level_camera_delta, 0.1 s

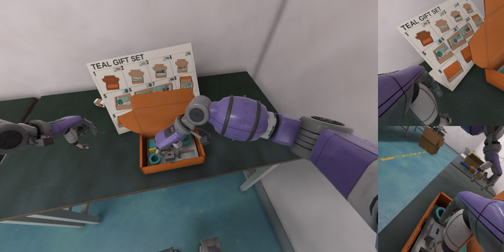R -73 498 243, -2 100 -1, -97 -3 -23, 25, tips 15 19 124, 15 73 125, 7 45 63, -10 43 55. L -352 447 275, 17 99 2, -7 3 -100, 25, tips 15 -19 124, 15 -74 125, 6 -43 74, -10 -40 66. Base. Head -11 53. Camera 558, 0 80 60, 100 0 0

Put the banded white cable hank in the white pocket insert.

R505473502500504501501t500499500i500501500m500499506r500498505 L451527519490500483501t500500500i499500500m500500500r500500499 B500500500 E500499
